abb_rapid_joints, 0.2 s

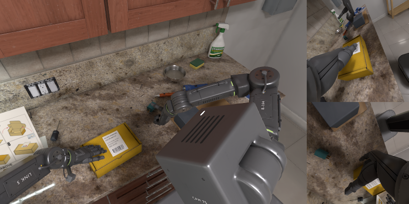R joints 110 60 -125 124 66 -46 -117, 511 -203 157, 87 25 -42, -44 5 -90, 61, tips 12 -10 103, 13 89 104, 5 37 62, -9 34 56, -18 33 50. L joints 113 49 -135 111 -57 29 144, 453 147 119, -9 0 -100, -33 94 3, 21, tips 47 -87 62, 23 -120 82, -2 -122 92, -15 -122 82, -34 -103 72. Torso joints 835. Base. Camera 42 165 868, 55 -42 -73, -57 -82 4
T_ROB_R: MoveAbsJ [109.6,60.1,-125.5,124.0,66.1,-46.4,-116.5], vmax, fine, tool0;
T_ROB_R: g_MoveTo 60.7;
T_ROB_R: Set_thumb [12.3,-10.3,103.3];
T_ROB_R: Set_index [12.6,89.1,103.5];
T_ROB_R: Set_middle [5.1,37.0,61.8];
T_ROB_R: Set_ring [-8.6,33.7,55.7];
T_ROB_R: Set_little [-17.6,33.0,50.2];
T_ROB_L: MoveAbsJ [112.6,49.5,-135.3,111.1,-57.1,28.8,144.4], vmax, fine, tool0;
T_ROB_L: g_MoveTo 21.3;
T_ROB_L: Set_thumb [46.6,-87.4,62.5];
T_ROB_L: Set_index [23.0,-120.0,81.9];
T_ROB_L: Set_middle [-1.8,-122.5,91.6];
T_ROB_L: Set_ring [-14.7,-121.5,82.4];
T_ROB_L: Set_little [-33.6,-103.0,72.0];
Set_torso [835.1];
Set_base [0.0,0.0,0.0];

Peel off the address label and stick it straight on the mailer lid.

T_ROB_R: MoveAbsJ [109.4,60.0,-125.5,123.9,65.8,-46.2,-116.4], vmax, fine, tool0;
T_ROB_R: Set_thumb [12.3,-9.8,103.2];
T_ROB_R: Set_index [12.6,88.5,104.0];
T_ROB_R: Set_middle [5.1,36.9,61.6];
T_ROB_R: Set_ring [-8.7,33.7,55.6];
T_ROB_R: Set_little [-17.3,33.0,50.4];
T_ROB_L: MoveAbsJ [111.0,62.5,-128.8,110.9,-59.4,40.9,138.6], vmax, fine, tool0;
T_ROB_L: g_MoveTo 23.9;
T_ROB_L: Set_thumb [45.9,-87.8,62.4];
T_ROB_L: Set_index [22.9,-120.1,81.8];
T_ROB_L: Set_middle [2.9,-128.7,86.1];
T_ROB_L: Set_ring [-14.6,-121.6,82.5];
T_ROB_L: Set_little [-33.7,-102.9,71.8];
Set_torso [836.1];
Set_base [-0.1,0.0,0.0];
